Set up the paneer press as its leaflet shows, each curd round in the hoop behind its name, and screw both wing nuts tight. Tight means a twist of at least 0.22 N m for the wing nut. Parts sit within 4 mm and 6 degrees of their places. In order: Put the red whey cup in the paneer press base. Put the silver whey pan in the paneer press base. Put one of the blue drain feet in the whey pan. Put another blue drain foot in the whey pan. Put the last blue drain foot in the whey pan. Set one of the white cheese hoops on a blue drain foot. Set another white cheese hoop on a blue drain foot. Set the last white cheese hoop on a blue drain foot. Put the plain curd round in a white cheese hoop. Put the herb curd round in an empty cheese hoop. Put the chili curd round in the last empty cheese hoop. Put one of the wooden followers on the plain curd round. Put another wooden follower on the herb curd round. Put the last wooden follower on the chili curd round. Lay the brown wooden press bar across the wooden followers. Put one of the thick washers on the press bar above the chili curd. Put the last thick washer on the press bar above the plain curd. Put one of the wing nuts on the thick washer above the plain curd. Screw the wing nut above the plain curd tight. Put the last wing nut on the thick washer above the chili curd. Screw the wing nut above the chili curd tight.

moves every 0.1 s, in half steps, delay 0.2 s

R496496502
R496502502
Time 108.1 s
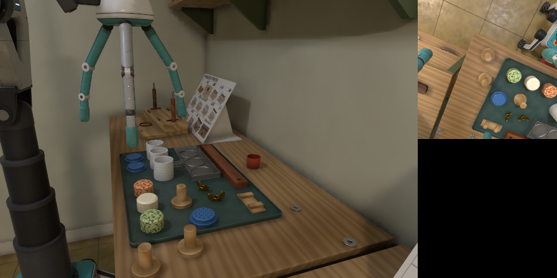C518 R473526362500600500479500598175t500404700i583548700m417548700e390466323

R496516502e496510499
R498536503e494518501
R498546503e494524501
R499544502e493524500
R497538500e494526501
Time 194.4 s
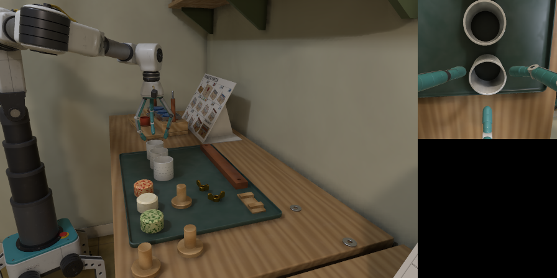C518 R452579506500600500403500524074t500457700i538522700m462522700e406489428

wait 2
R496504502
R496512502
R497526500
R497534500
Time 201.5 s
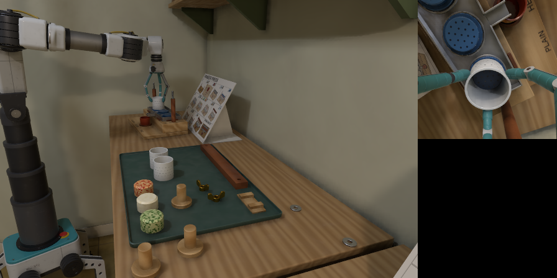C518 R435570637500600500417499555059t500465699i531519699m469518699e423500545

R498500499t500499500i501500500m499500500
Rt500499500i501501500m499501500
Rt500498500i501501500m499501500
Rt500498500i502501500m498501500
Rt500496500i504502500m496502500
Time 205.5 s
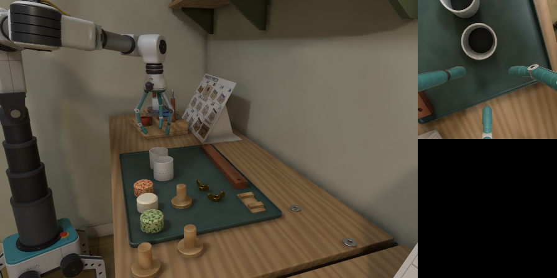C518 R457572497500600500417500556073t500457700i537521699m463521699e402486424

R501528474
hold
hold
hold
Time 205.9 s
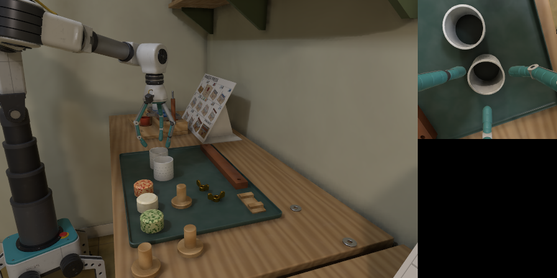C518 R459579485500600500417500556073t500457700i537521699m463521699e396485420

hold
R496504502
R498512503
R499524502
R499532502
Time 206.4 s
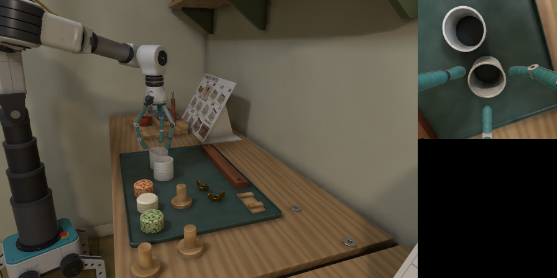C518 R459580484500600500417500556073t500457700i537521699m463521699e396485420

R497534500
R497528500
R497518500
R497510500t500503500i498499500m502499500
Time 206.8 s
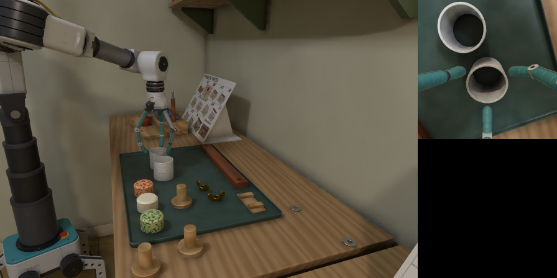C518 R459585485500600500417500556073t500457700i537521699m463521699e398485421

R497506500t500505500i496498500m504498500
Rt500505500m504498500
R497500500t500505500i496498500m504498500
Rt500505500i496498500m504498500
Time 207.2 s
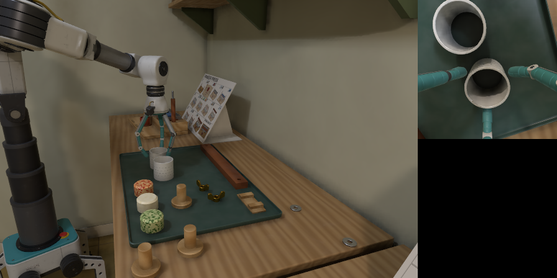C518 R459588485500600500417500556069t500459700i536521699m464520699e398486422

Rt500506500i496497500m504498500
Rt500502500i497498500m503498500
Rt500507498i491494498m509494498
Rt500513497i484490496m516490496
Rt500515496i481489495m518489495
hold
R496488502t500513497
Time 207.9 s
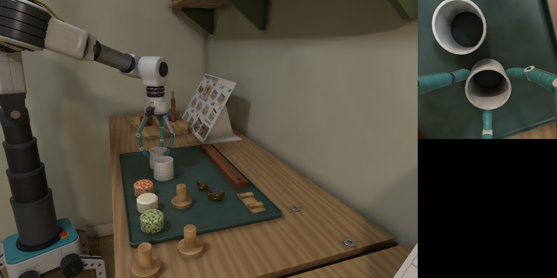C518 R459588485500600500417500556060t500465699i532519699m468518699e398486422

R496474502m518489496
R493454520
R485436548
R478430583
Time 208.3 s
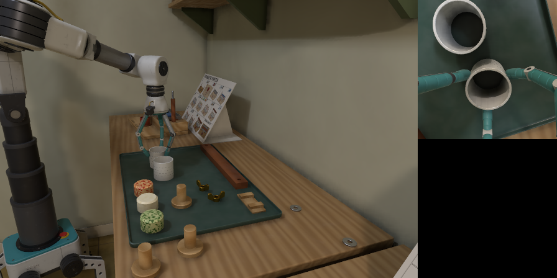C518 R459587485500600500417500556059t500466699i532519699m468518699e398486422

R474438606
R471450621
R469462630
R469470635e569524566
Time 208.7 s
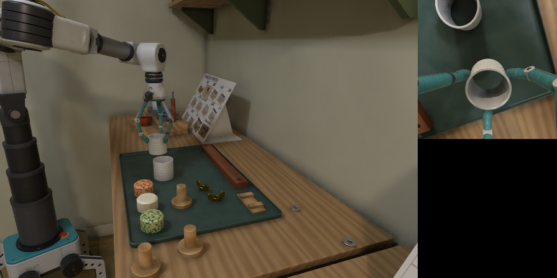C518 R457577496500600500417500556059t500466699i532519699m469518699e401487424

R469476635e569522576
R469478635e569516583
R467480633e565520588
R469480635
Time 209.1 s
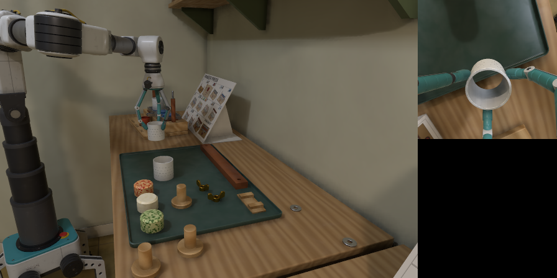C518 R452572518500600500417500556059t500466699i532519699m469518699e413491435

R469480635m518490496
R471480634
R473480635
R476478635
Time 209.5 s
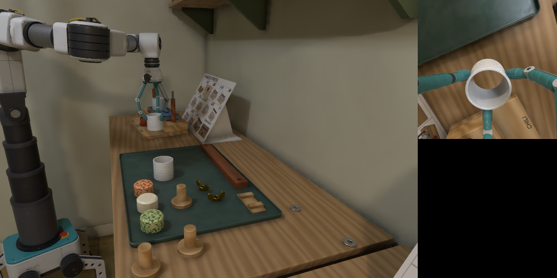C518 R447569540500600500417500556059t500466699i532519699m469518699e424495452

R477478636e538508623
R480478635e531504625
R485480636e525500628
R489480637e518498628
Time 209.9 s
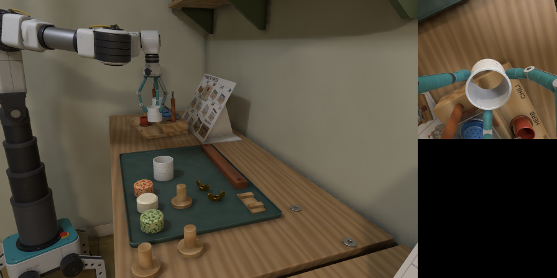C518 R443566563500600500417500556059t500466699i532519699m469519699e432498473

R492480636
R497480635
R505482636
R510488632t500512498i481490496m519490496
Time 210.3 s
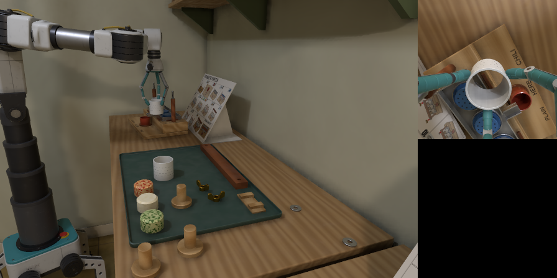C518 R441563586500600499417500556059t500466699i532519699m469519699e436498496

R511500626
R510516600
R505528565
R501528530
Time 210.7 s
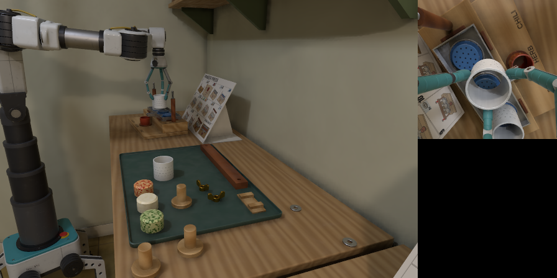C518 R443561609499600499417500556059t500466699i532519699m469519699e434497518

R499518509
hold
hold
R497498500
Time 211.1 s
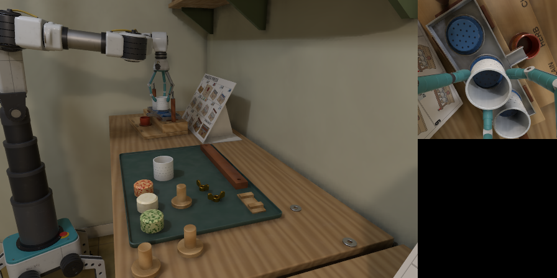C518 R444566617500600499417500556059t500466699i532519699m469519699e431499526

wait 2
R497498500
R498500499502500501500
R498502499
R498504499i480491495
R497508500
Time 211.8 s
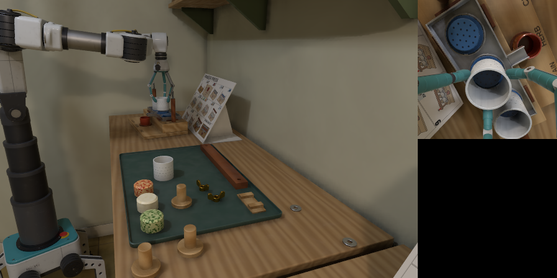C518 R444566617500600500417500556059t500466699i532519699m469519699e431499526

R497512500
R497514500
R497514500
R497510500
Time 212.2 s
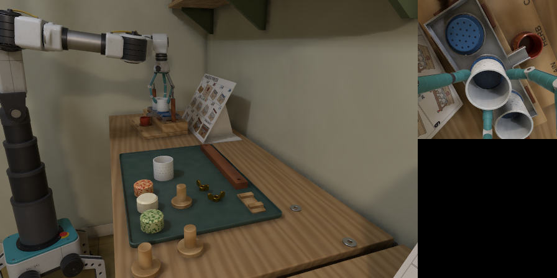C518 R444568617499600501417499556059t500466699i531519699m468519699e431500526

R497508500t500509499i486492497m515493497
Rt500503499i495497499m505497499
R496500499t500499500i500501500m499500500
Rt500499500i501501500m499501500
